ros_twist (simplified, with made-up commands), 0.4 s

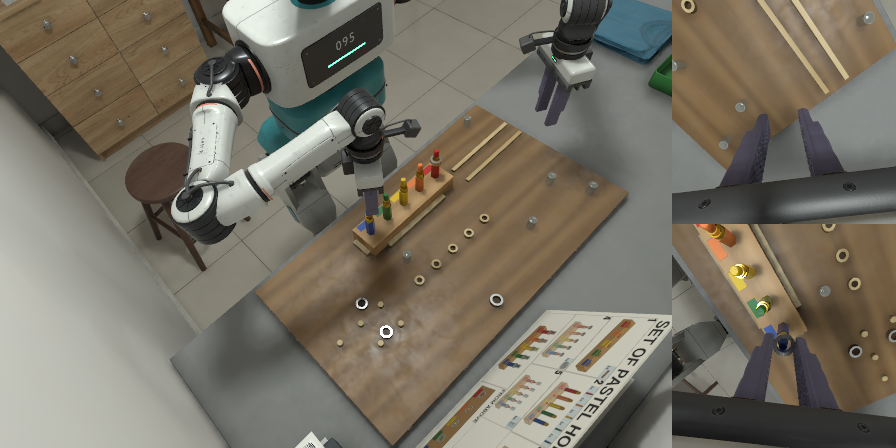R 366 -137 175, 0 0 -100, 82 -58 0, 25. L 453 300 174, 0 0 -100, -90 45 0, 36. Base. Camera 809 -448 970, -48 24 -84, 62 77 -14

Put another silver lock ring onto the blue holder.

right_twist: {linear: {x: -0.005, y: -0.009, z: -0.009}, angular: {x: 0.05, y: -0.05, z: 0.00}}
right_gripper: {position: 0.019}
left_twist: {linear: {x: 0.000, y: 0.000, z: 0.000}, angular: {x: 0.00, y: 0.00, z: 0.00}}
left_gripper: {position: 0.036}
cmd_vel: {linear: {x: 0.000, y: 0.000}, angular: {z: 0.000}}
